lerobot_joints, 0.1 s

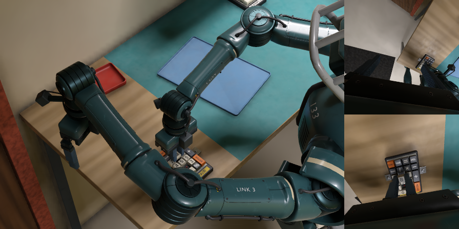R joints 94 -9 -106 70 -80 76 93, 438 119 53, 0 0 -100, -28 -96 0, 17. L joints 120 43 -103 64 -73 106 -159, 536 339 307, 0 0 -100, 0 -100 0, 110. Torso joints 387. Base. Camera 0 896 1340, 31 -54 -78, -88 -48 -2
{"right_j1.pos": 94.1, "right_j2.pos": -9.1, "right_j3.pos": -105.6, "right_j4.pos": 69.6, "right_j5.pos": -80.5, "right_j6.pos": 76.4, "right_j7.pos": 93.1, "right_grip.pos": 16, "left_j1.pos": 119.7, "left_j2.pos": 42.8, "left_j3.pos": -103.4, "left_j4.pos": 64.3, "left_j5.pos": -73.5, "left_j6.pos": 105.7, "left_j7.pos": -158.6, "left_grip.pos": 100, "t1.pos": 387.3, "forward.pos": 0.0, "left.pos": 0.0, "turn_left.pos": 0.0}

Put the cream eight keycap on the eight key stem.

{"right_j1.pos": 93.8, "right_j2.pos": -9.1, "right_j3.pos": -105.8, "right_j4.pos": 69.5, "right_j5.pos": -80.6, "right_j6.pos": 76.1, "right_j7.pos": 93.5, "right_grip.pos": 11, "left_j1.pos": 119.7, "left_j2.pos": 42.7, "left_j3.pos": -103.4, "left_j4.pos": 64.3, "left_j5.pos": -73.5, "left_j6.pos": 105.7, "left_j7.pos": -158.6, "left_grip.pos": 100, "t1.pos": 387.2, "forward.pos": -0.1, "left.pos": 0.0, "turn_left.pos": 0.0}
